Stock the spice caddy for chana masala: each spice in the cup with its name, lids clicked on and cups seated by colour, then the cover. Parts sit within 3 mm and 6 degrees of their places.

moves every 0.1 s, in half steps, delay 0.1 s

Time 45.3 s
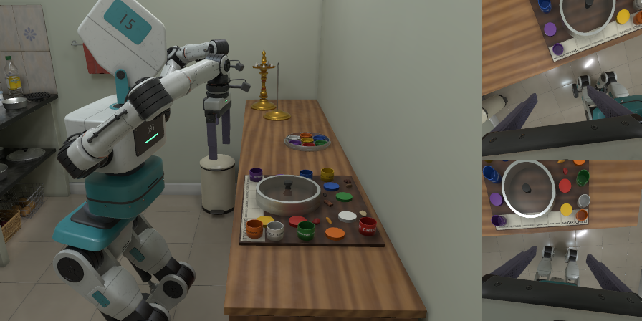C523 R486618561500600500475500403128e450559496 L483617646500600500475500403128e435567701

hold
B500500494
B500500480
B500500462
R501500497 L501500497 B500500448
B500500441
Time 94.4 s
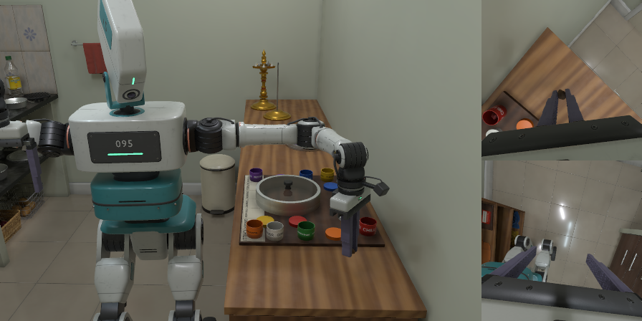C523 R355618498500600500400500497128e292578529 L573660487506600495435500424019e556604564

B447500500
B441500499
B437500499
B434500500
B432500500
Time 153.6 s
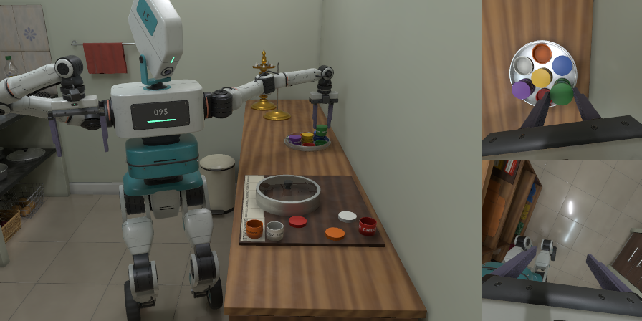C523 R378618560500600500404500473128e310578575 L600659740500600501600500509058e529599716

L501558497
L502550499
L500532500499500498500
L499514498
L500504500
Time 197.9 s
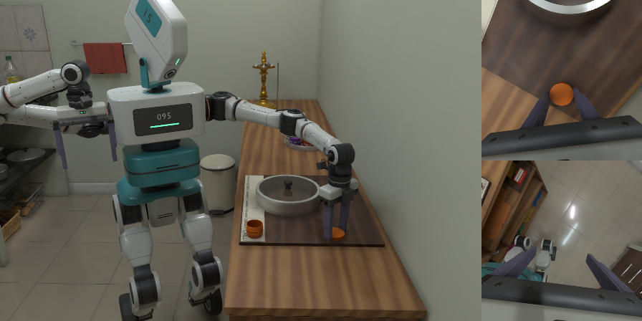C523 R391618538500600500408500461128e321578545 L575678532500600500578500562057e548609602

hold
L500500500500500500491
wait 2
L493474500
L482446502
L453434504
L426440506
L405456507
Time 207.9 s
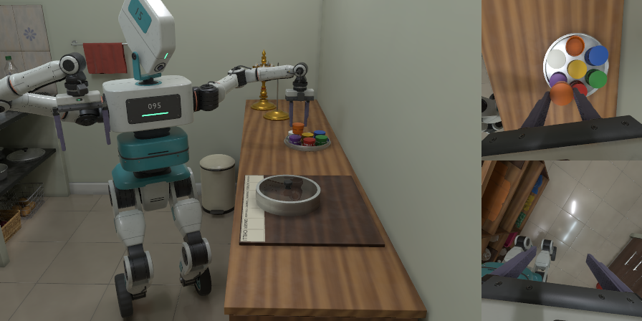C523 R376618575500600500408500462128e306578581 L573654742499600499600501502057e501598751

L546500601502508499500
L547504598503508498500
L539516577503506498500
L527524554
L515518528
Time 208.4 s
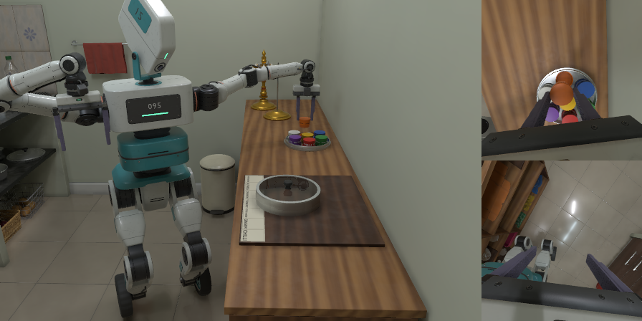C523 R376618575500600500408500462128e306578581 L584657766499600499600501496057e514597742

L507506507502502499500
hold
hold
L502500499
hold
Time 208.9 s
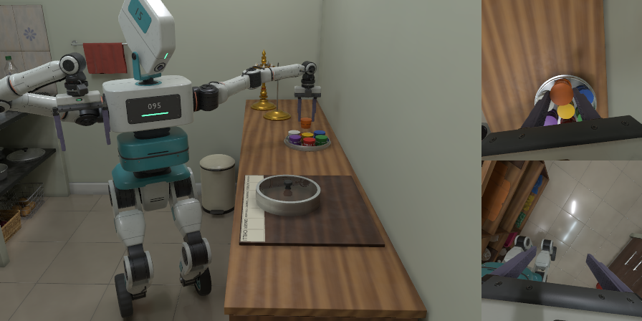C523 R376618575500600500408500462128e306578581 L585658769500600500600500495057e515597742

L502506496
L502518492
L504536491
L501552494
L501554497
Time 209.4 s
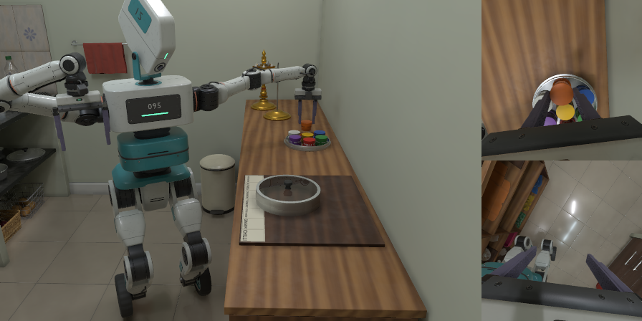C523 R376618575500600500408500462128e306578581 L586664767500600500600500495057e515601742

L500542500
L500524500e499518503
hold
hold
L500502500
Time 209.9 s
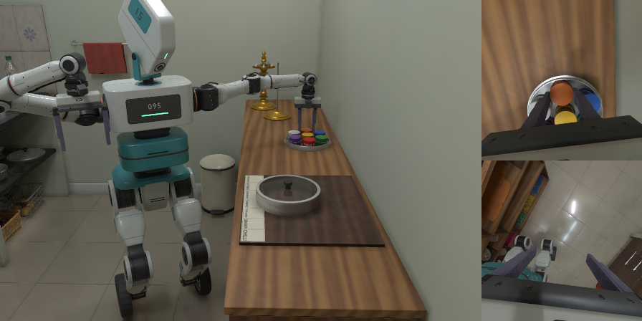C523 R376618574500600500408500462128e306578581 L585671767500600500600500495057e515604743

hold
L500502500500500500510
L500502500500500500507
hold
hold
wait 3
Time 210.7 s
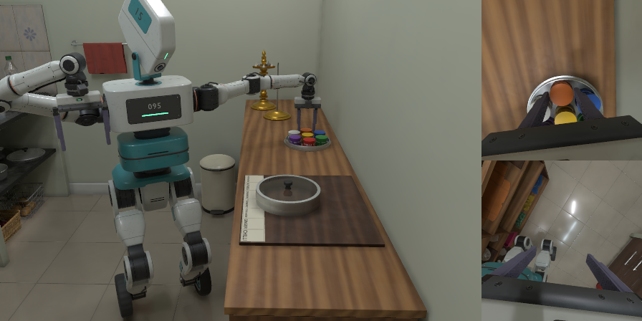C523 R376618575500600500408500462128e306578581 L585672767500600500600500495064e514605743

hold
hold
hold
L502498499
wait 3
L500472500
L500444496500500500480
L494428475
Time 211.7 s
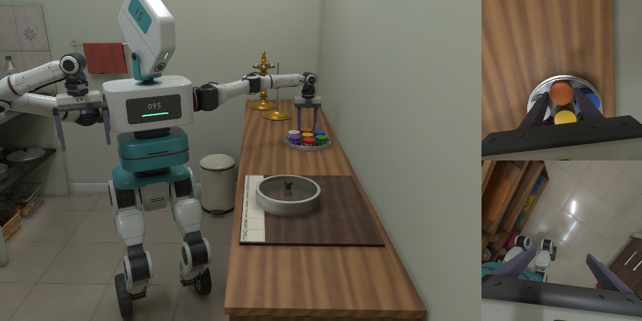C523 R376618575500600500408500462128e306578581 L586667767500600500600500495064e515601742

L488428451
L481452425e464484522
L476480402e464502522
L475496393e471508518
L474500391
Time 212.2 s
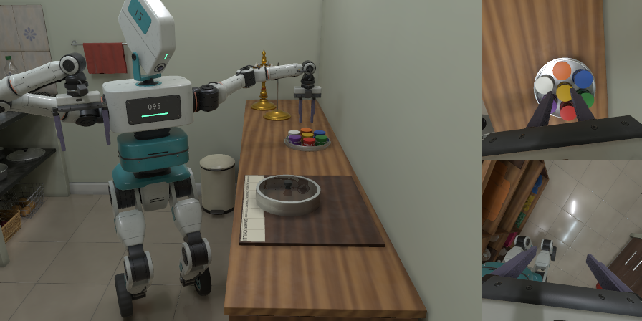C523 R376618575500600500408500462128e306578581 L582655751500600501600500495044e507597747

L474504391
L474504391
L475502393e507504496
L477500392e518510491
L476500390
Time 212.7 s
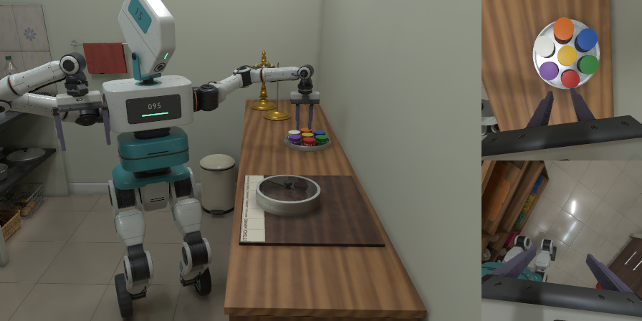C523 R376618575500600500408500462128e306578581 L575655722501600501600499495044e505598748

L476502390
L475502393
L475500393
L475500393e544504468
L475500393e548512463
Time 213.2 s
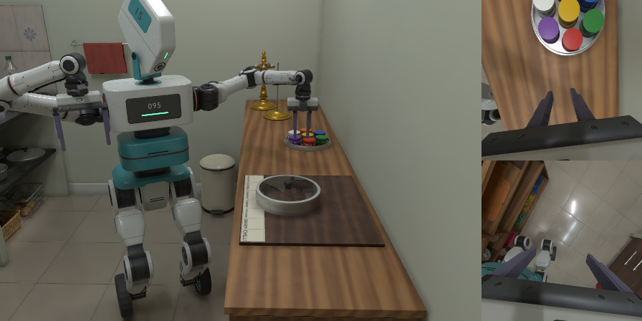C523 R376618575500600500408500462128e306578581 L568655690500600501600500495044e516598741

L475500393
L477500394
L477500394
L474500394
L475500393
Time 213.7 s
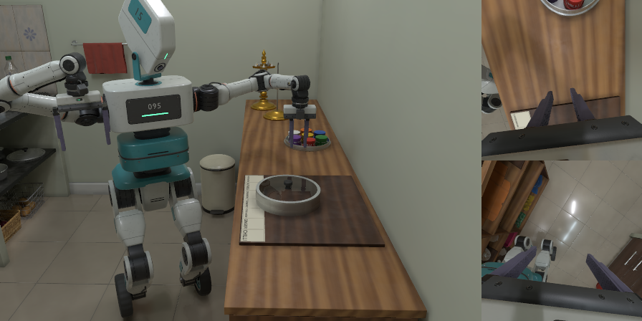C523 R376618575500600500408500462128e306578581 L561655661500600501600500495044e531600726

L477500394
L477500394
L475500393
L475500393
L475500393
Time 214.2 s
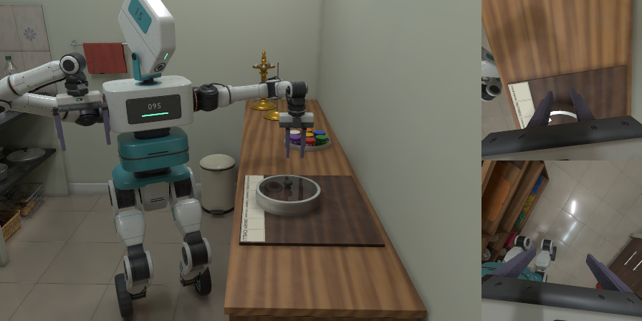C523 R376618575500600500408500462128e306578581 L554655632500600500600500495044e543604701

L477500394e520510400
L477500394e513502400
L477500394e504504401
L476500397
L480500411
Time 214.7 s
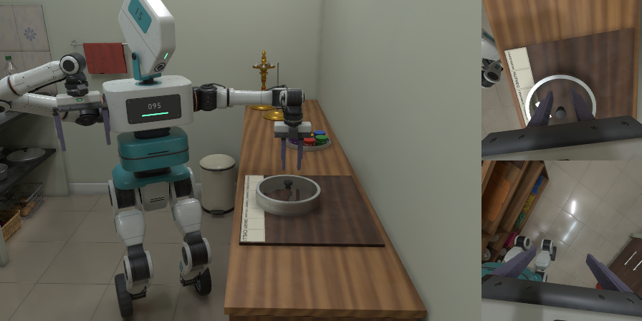C523 R376618575500600500408500462128e306578581 L547655603500600501600500495044e545607673

L484500432
L491500463
hold
hold
hold
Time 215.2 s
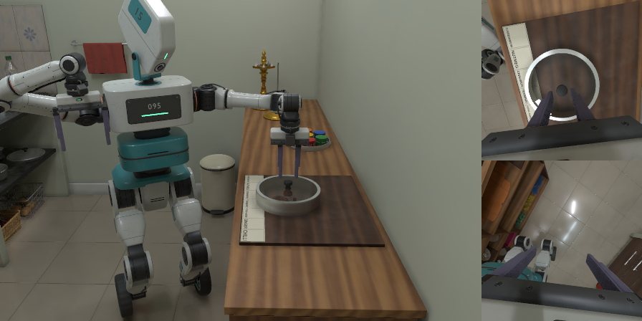C523 R376618575500600500408500462128e306578581 L544655591500600500600500495044e543607664

L500516500
L500532500
L501542502
L501544502
L500528500
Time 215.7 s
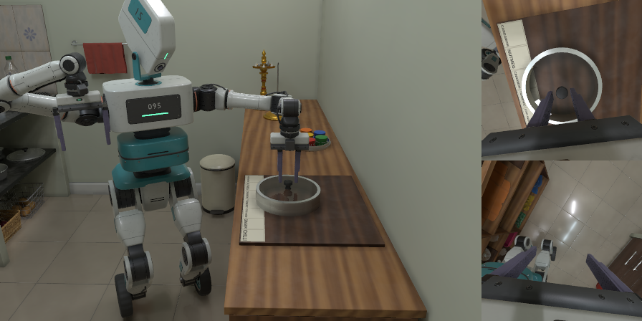C523 R376618575500600500408500462128e306578581 L544662591500600500600500495044e544610665

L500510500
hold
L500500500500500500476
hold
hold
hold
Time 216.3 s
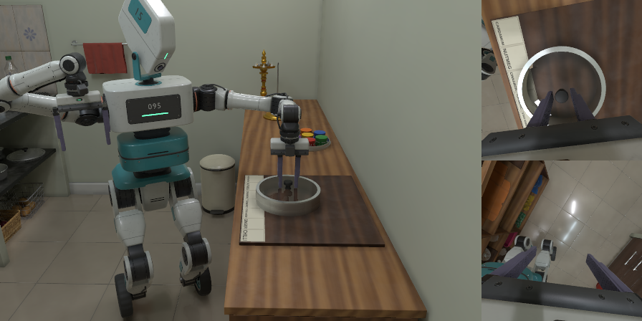C523 R376618575500600500408500462128e306578581 L544665591500600500600500495038e544610665

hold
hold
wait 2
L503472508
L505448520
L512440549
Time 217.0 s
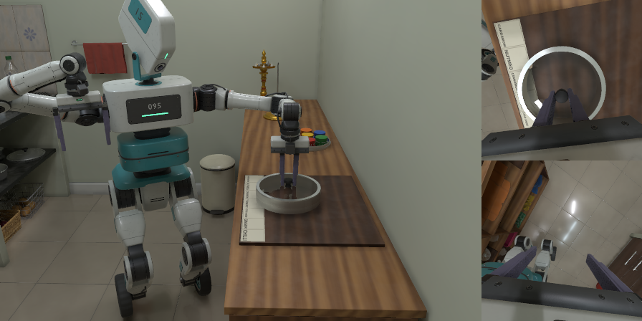C523 R376618574500600500408500462128e306578581 L545659593500600500600500495032e544608667

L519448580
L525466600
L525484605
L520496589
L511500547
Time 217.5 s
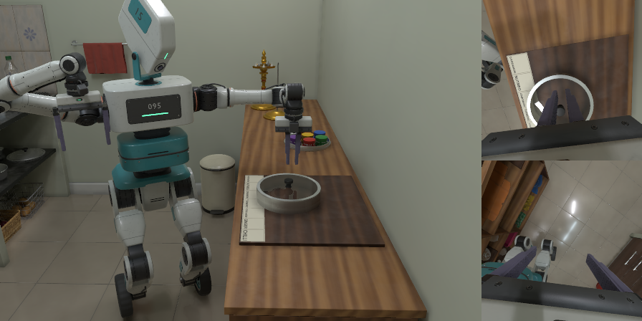C523 R376618575500600500408500462128e306578581 L551651617500600499600500495020e545605689

hold
hold
L493500474500500500524
L486500443
L478502415
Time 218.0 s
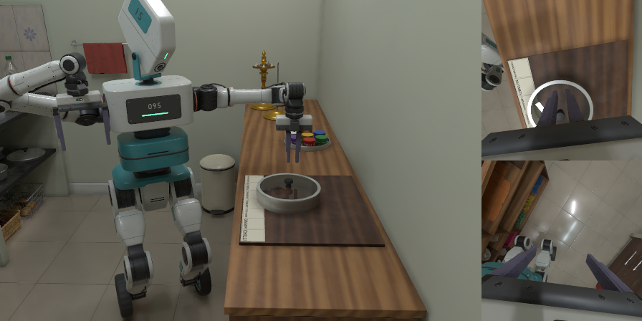C523 R376618575500600500408500462128e306578581 L550651615500600499600500495020e545605689

L474504405
L478516419
L485526441
L493520469
hold
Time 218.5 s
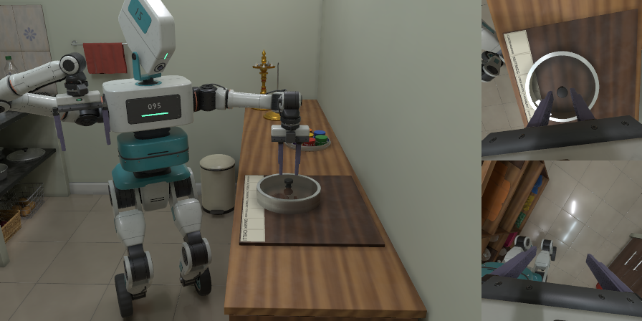C523 R376618574500600500408500462128e306578581 L545655595500600500600500495044e544608667

hold
L501500502500500500500
hold
L500502500
L502514499
L502530499
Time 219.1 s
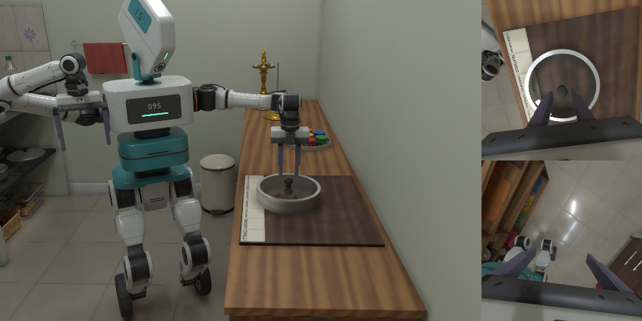C523 R376618575500600500408500462128e306578581 L545656595500600500600500495044e544608667

L502542499
L500544500
L499528498
hold
hold
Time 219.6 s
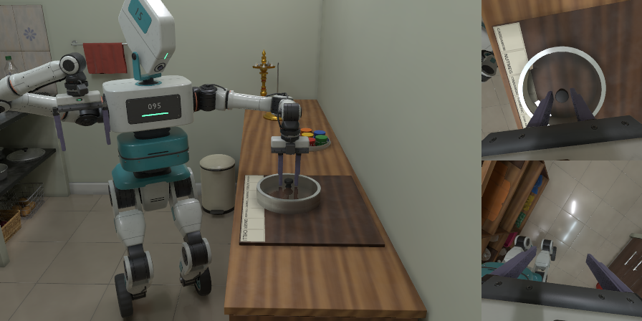C523 R376618575500600500408500462128e306578581 L545664595500600500600500495044e544611668

L500500500500500500476
hold
hold
hold
hold
hold
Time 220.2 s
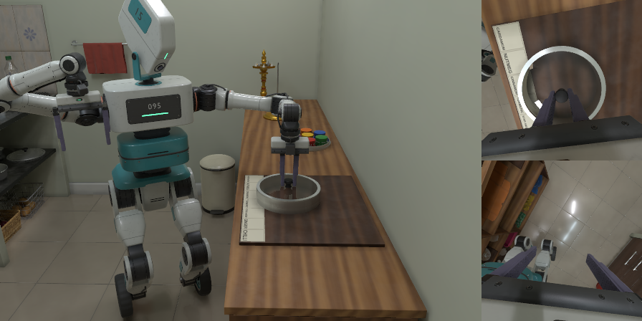C523 R376618575500600500408500462128e306578581 L545665595500600500600500495031e544611668

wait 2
L501486502
L501470506
L505454520
L508448540
L517452565
L521464586
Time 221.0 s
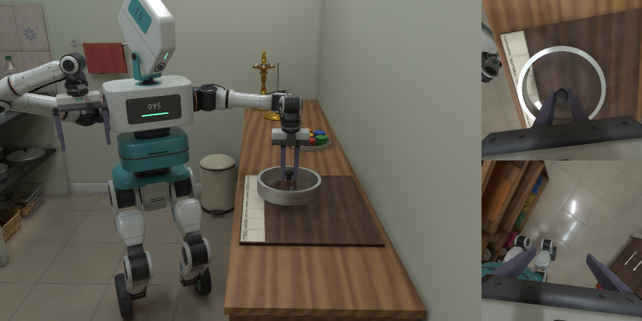C523 R376618574500600500408500462128e306578581 L546655601500600500600500495031e545607675

L526478602
L527490608
L527496611
L526496609
L526498609
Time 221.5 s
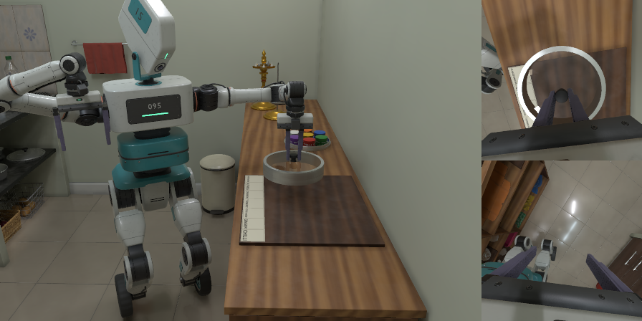C523 R376618575500600500408500462128e306578581 L554651629500600500600500495031e542604704

L528498610
L528498610e456488591
L527498608
L527498608
L527498611
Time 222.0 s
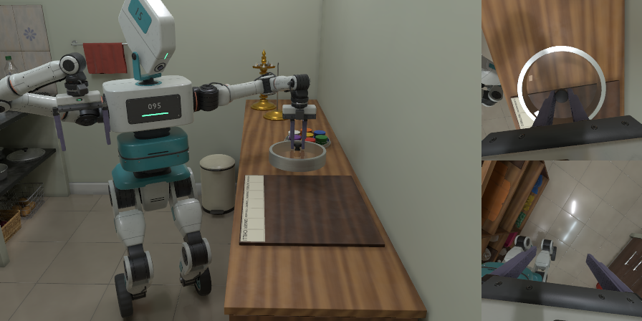C523 R376618575500600500408500462128e306578581 L561651659500600500600500495031e529600728

L527498611
L528498610e449494551
L528498610
L526498609e452478537
L526498609
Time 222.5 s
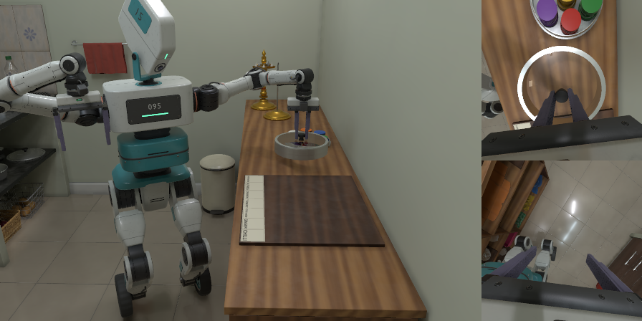C523 R376618575500600500408500462128e306578581 L568651686500600500600500495031e518598740

L528498610
L528498610
L528498610
L527498608e485502510
L527498608e492504505
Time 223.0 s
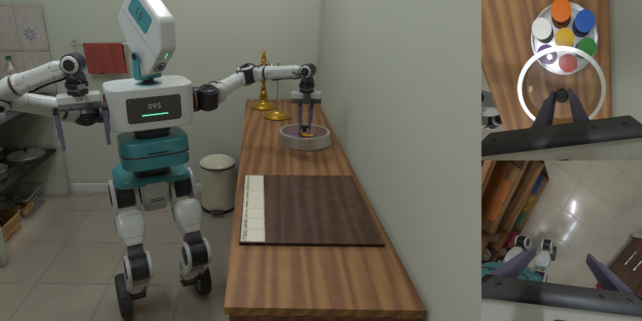C523 R376618575500600500408500462128e306578581 L577651719500600500600500495031e507595747

L528498610e500502500
L526498606
L523498589
L517498569
L512498538
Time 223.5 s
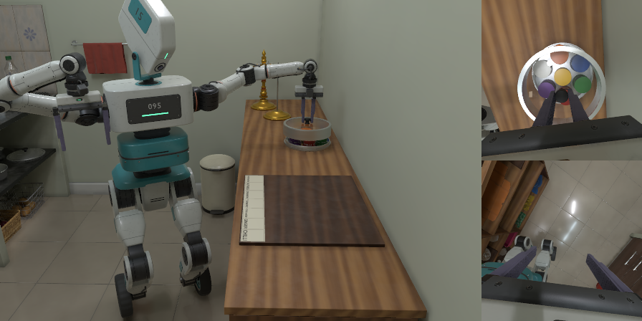C523 R376618575500600500408500462128e306578581 L583651746500600499600500495031e510594745

L505498511
hold
hold
L501510497
L502526496
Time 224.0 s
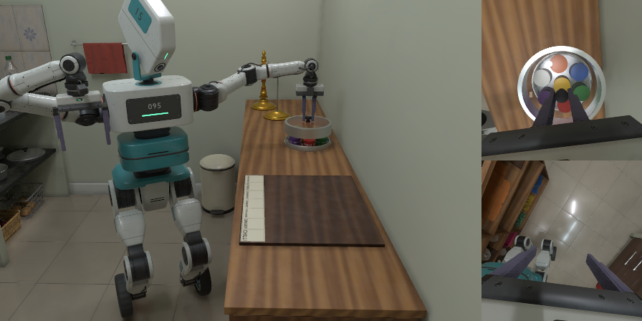C523 R376618575500600500408500462128e306578581 L584652749500600500600500495031e510594745

L502544496
L501552497
L499544498
L500528500
L500512500
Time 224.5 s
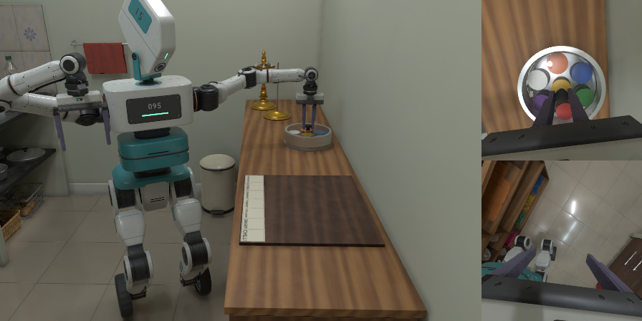C523 R376618575500600500408500462128e306578581 L585663748500600500600500495031e510599746

hold
hold
L500500500500500500517
hold
hold
hold
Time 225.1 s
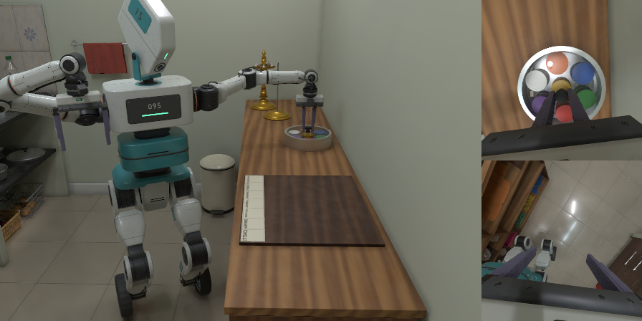C523 R376618575500600500408500462128e306578581 L585664748500600500600500495048e510599746

hold
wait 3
L500488500e500504500
L499472498
L494456494
L491444489500500500540
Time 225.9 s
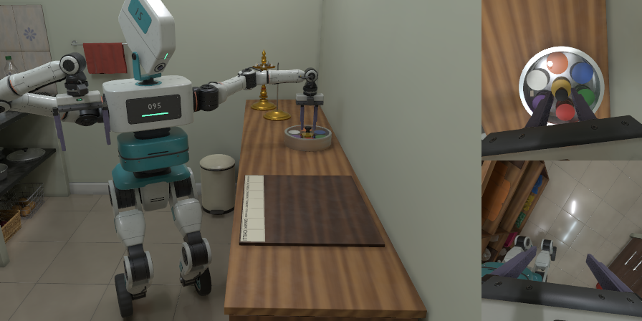C523 R376618575500600500408500462128e306578581 L585660748500600500600500495048e509598746

L481434474500500500540
L469430458500500500540
L455442439500500500534
L445460423e466492517
L441478417e472504515
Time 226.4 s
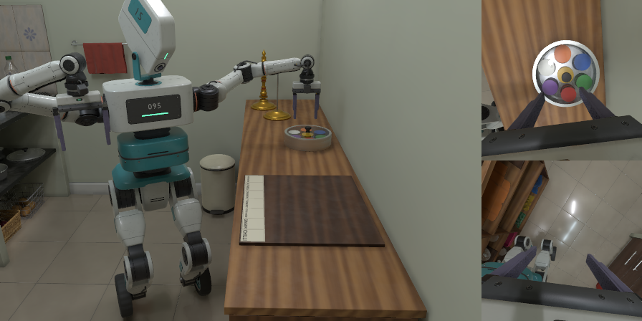C523 R376618575500600500408500462128e306578581 L576644737501600501600499495090e502591749

L441492417
L447498427
L460500443
L477502467
hold
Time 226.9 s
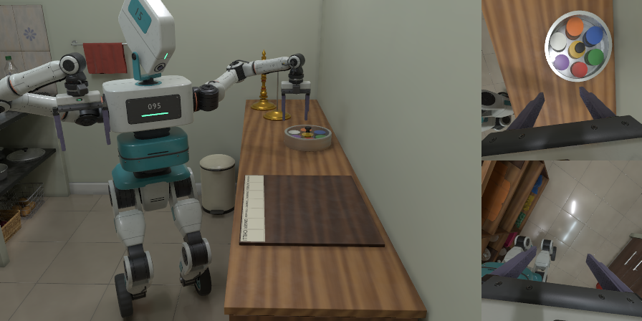C523 R376618574500600500408500462128e306578581 L563642718501600501600499495090e497592751

hold
hold
hold
hold
hold
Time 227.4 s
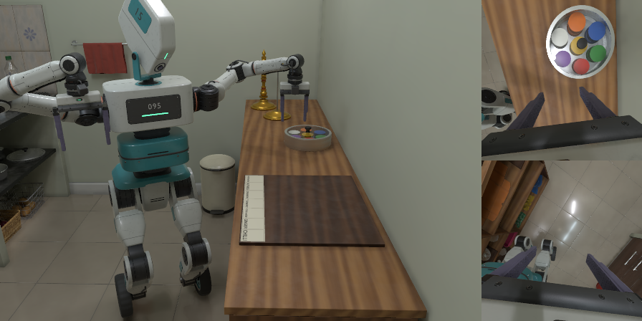C523 R376618575500600500408500462128e306578581 L563642718500600500600500495090e497592751

hold
hold
hold
hold
hold
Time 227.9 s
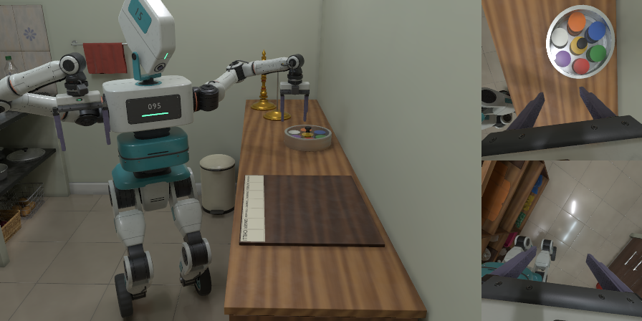C523 R376618575500600500408500462128e306578581 L563642718500600500600500495090e497592751

done
